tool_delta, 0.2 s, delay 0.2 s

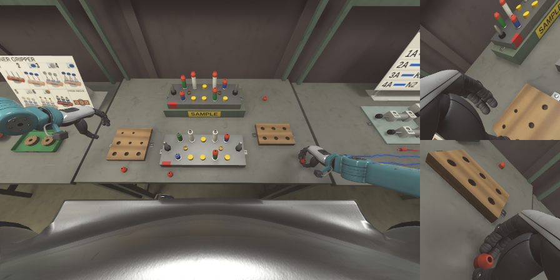R 442 619 245, 0 100 0, 1 0 100, 22, tips 15 28 124, 24 64 125, 6 66 125. L -421 444 305, 0 100 0, -23 0 -97, 45, tips 15 -16 124, 24 -77 125, 7 -77 125. Base. Head 0 60. Camera 636, 0 87 50, 100 0 0

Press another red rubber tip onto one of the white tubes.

R499500502500500500480t502516496i499492498m500493498 L500500500500500500499t500500500i500500500m500500500
